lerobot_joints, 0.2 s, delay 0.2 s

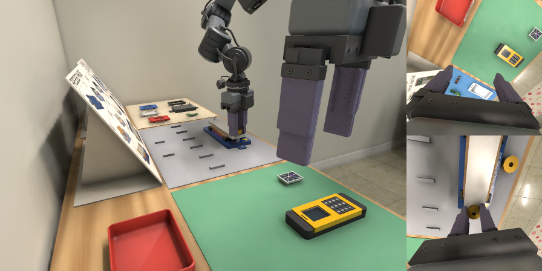R joints 21 24 -64 89 -68 -58 30, 296 -92 49, 0 0 -100, -99 -12 0, 27. L joints 21 1 13 83 -5 -101 93, 549 327 216, 5 -3 -100, -98 -18 -4, 94. Torso joints 636. Base. Camera 776 464 311, -50 -79 -35, -83 55 -5
{"right_j1.pos": 21.3, "right_j2.pos": 24.3, "right_j3.pos": -63.8, "right_j4.pos": 88.9, "right_j5.pos": -68.4, "right_j6.pos": -57.9, "right_j7.pos": 30.3, "right_grip.pos": 29, "left_j1.pos": 20.7, "left_j2.pos": 1.1, "left_j3.pos": 12.9, "left_j4.pos": 83.1, "left_j5.pos": -5.0, "left_j6.pos": -101.4, "left_j7.pos": 92.5, "left_grip.pos": 100, "t1.pos": 636.1, "forward.pos": 0.0, "left.pos": 0.0, "turn_left.pos": 0.0}

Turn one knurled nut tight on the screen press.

{"right_j1.pos": 10.1, "right_j2.pos": 20.1, "right_j3.pos": -47.6, "right_j4.pos": 89.0, "right_j5.pos": -67.9, "right_j6.pos": -67.2, "right_j7.pos": 67.1, "right_grip.pos": 0, "left_j1.pos": 20.7, "left_j2.pos": 1.2, "left_j3.pos": 12.8, "left_j4.pos": 83.1, "left_j5.pos": -5.0, "left_j6.pos": -101.4, "left_j7.pos": 92.5, "left_grip.pos": 100, "t1.pos": 636.3, "forward.pos": 0.0, "left.pos": 0.0, "turn_left.pos": 0.0}
